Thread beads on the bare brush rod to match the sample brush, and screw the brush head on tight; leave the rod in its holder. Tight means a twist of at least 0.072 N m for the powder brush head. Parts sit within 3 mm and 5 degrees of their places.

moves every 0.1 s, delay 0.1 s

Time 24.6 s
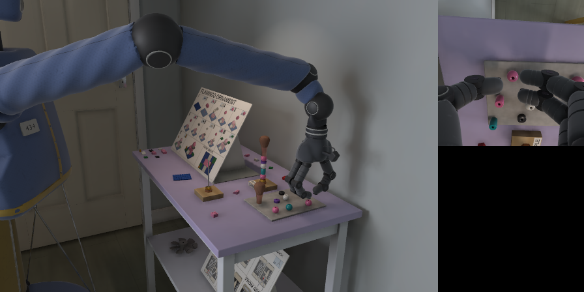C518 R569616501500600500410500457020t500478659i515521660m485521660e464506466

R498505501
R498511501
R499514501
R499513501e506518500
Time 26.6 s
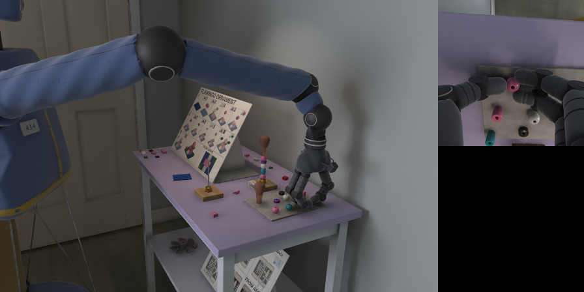C518 R569624501500600500410500457008t500483658i515513659m485513660e466513464

Rt500503499i500498500m500497499
hold
hold
R499494501t500504499i500497499
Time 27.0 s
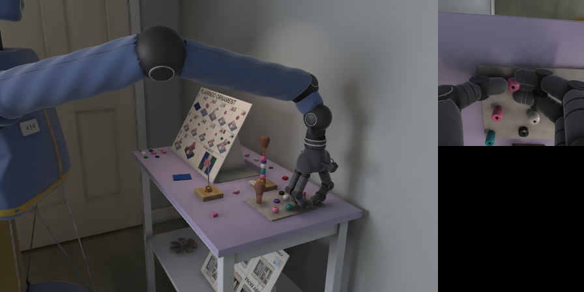C518 R569624501500600500410500457007t500484658i515513660m485513660e466513464

R498488501m500497499
R496478502t500504498
R491471503500499500500m500496498
R476468506500498500500i500496498
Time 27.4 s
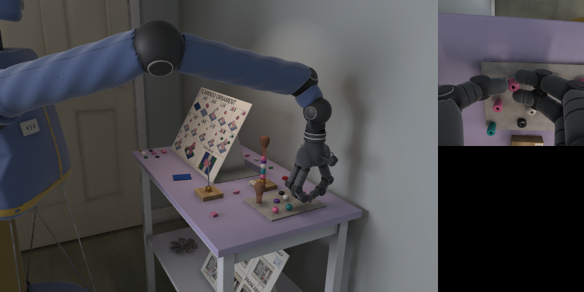C518 R568616501500600500410500456006t500485658i515513660m485513660e464508463

R462469510500497500500t500504498
R454471512500496500500m500496498
R452473513500496501500
R452475514500496501500
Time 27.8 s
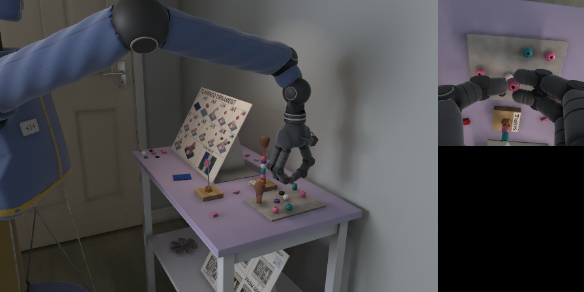C518 R550604506501600500412501452006t500485658i515513660m485513660e457494449

R452475514500496501500
R450477513500496502500e484480482
R449479513500496502500e484482483
R448483514500496501500e486486483
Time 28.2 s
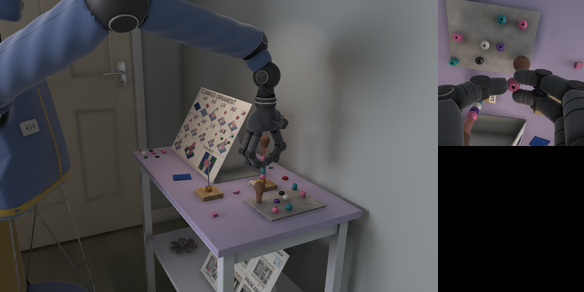C518 R529595511501600500415501447006t500485658i515513660m485513660e448485440

R448487514500496501500e488489483
R447492515500496502500e490492485
R448496515500496502500e491495487
R454499513500496502500e493497489
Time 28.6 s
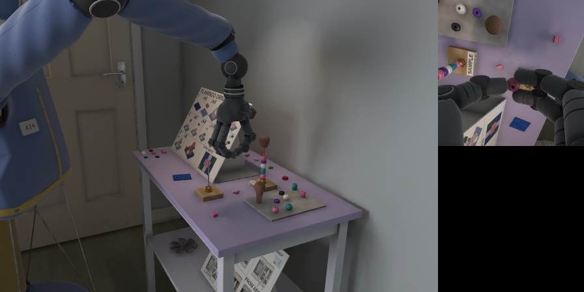C518 R507591518501600500419501442006t500485658i515513660m485513660e442479433

R462500510500497502500
R472500508500498501500
R481500506500498501500
R490499504
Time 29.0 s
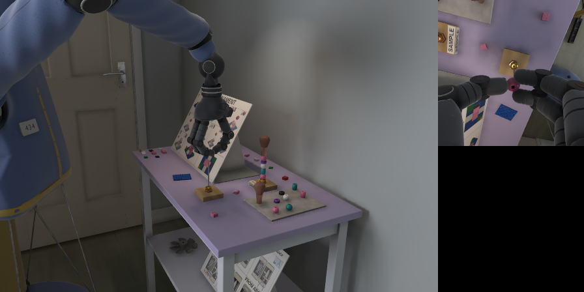C518 R495592521501600499421500439006t500485658i515513660m485513660e440478430

hold
hold
hold
R499500501
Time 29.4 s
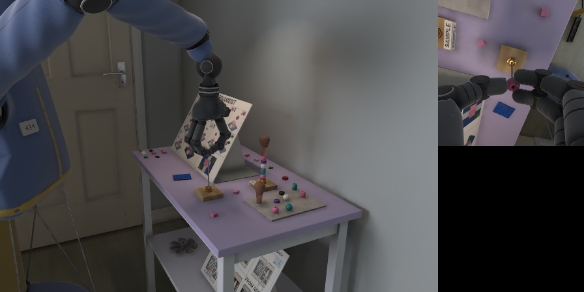C518 R494592521500600500421500439006t500485658i515513660m485513660e440478430

R499502501
R500504501
R500504502
R500504502
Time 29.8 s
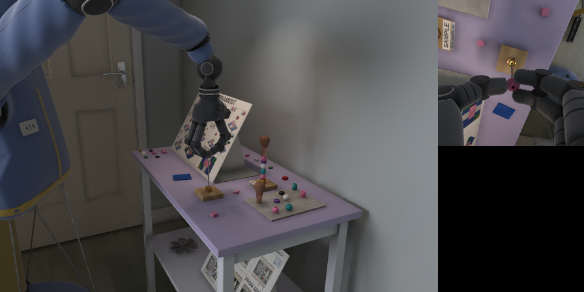C518 R495593521500600500421500439006t500485658i515513660m485513660e441479430

R499504501
R499504501
R499504501
R499504501
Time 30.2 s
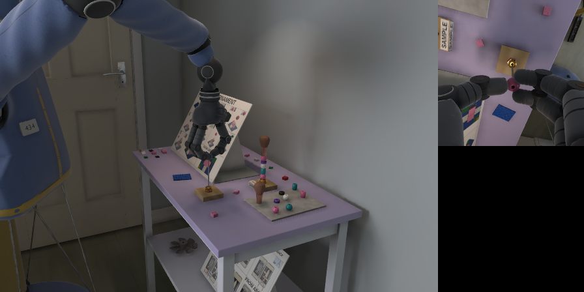C518 R495595521500600500421500439006t500485658i515513660m485513660e442481430

R499504501
R499502501
R499500501
hold
